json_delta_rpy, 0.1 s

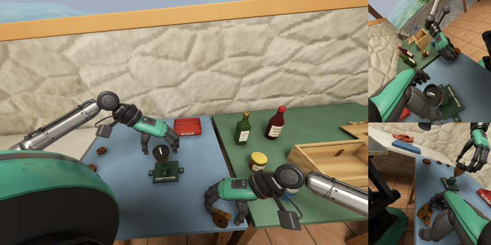R 307 71 838, -30 3 -95, -17 98 9, 66, tips 16 7 124, 21 87 125, 3 87 125, -13 88 122, -28 90 109. L 331 315 957, 0 0 -100, -60 80 0, 86, tips 15 4 124, 21 -98 125, 4 -97 125, -12 -98 122, -27 -94 107. Base. Camera 134 51 1301, 64 49 -60, 56 -83 -8

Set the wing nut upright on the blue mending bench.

{"right": {"position": {"x": -0.3, "y": 0.6, "z": 0.8}, "rotation": {"roll": -1.3, "pitch": -0.5, "yaw": 0.0}, "grip": 0.69}}
